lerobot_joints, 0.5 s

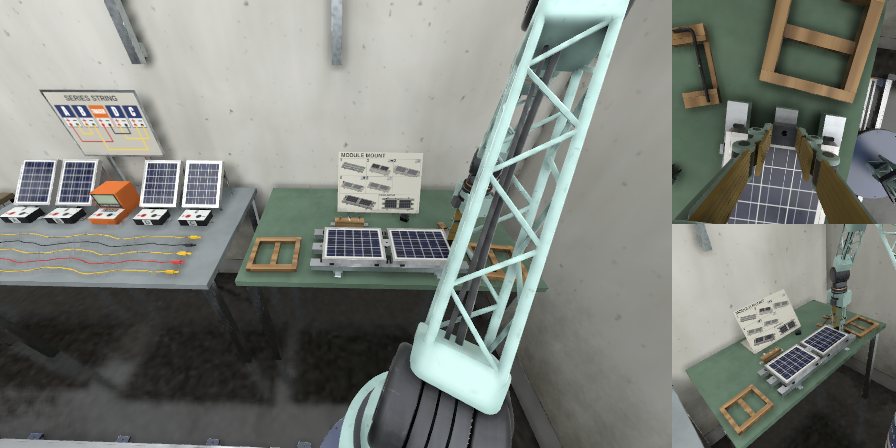R joints 68 42 110 0 27 -118, 298 -675 910, 0 0 -100, -76 65 0, 39. Torso joints 166. Base. Camera 45 156 1605, 59 -49 -64, -64 -77 0
{"j1.pos": 68.4, "j2.pos": 42.2, "j3.pos": 110.4, "j4.pos": 0.1, "j5.pos": 27.3, "j6.pos": -117.8, "grip.pos": 22, "t1.pos": 165.7, "forward.pos": 0.0, "left.pos": 0.0, "turn_left.pos": 0.0}

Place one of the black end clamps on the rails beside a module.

{"j1.pos": 68.3, "j2.pos": 42.3, "j3.pos": 110.5, "j4.pos": 0.0, "j5.pos": 27.1, "j6.pos": -117.7, "grip.pos": 29, "t1.pos": 165.7, "forward.pos": 0.0, "left.pos": 0.0, "turn_left.pos": 0.0}
